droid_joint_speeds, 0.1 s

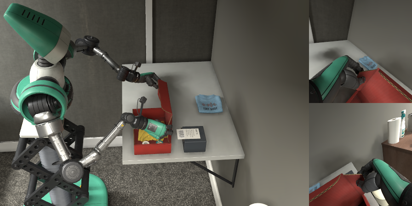R joints 22 33 -25 119 2 -66 107, 576 -155 196, 60 55 -58, 67 -75 -1, 0, tips 14 37 124, 24 47 124, 3 52 125, -10 41 57, -22 42 52. L joints 62 57 -74 121 6 -74 151, 570 177 195, 70 -42 -58, -52 -86 0, 0, tips 16 -37 124, 22 -50 124, 7 -52 125, -10 -43 56, -22 -41 51. Torso joints 273. Base. Camera 376 -1496 1381, 8 79 -61, 100 -10 0

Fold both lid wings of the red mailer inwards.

[0.01, -0.33, -0.15, 0.05, -0.66, -0.51, 0.31, 1.00, 0.000, 0.000, 0.000, -0.009, -0.002, -0.009, 0.000, 0.000, 0.000, 0.000, 0.000, 0.000, 0.000, 0.000, 0.000, 0.00, 0.01, 0.01, 0.03, 0.01, -0.02, 0.00, 1.00, 0.000, 0.000, 0.000, -0.004, -0.013, -0.003, 0.000, 0.000, 0.000, 0.000, 0.000, 0.000, 0.000, 0.000, 0.000, 0.000, 0.000, 0.000, 0.00]
